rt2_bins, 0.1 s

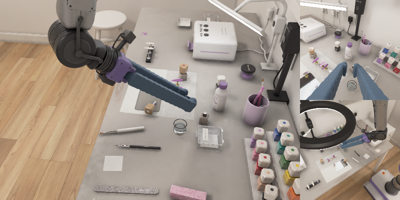R 608 423 121, 61 41 -68, 55 -83 0, 23. Camera 593 -275 720, -10 75 -66, 99 12 0

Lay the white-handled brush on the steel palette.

0 110 125 123 122 137 121 224
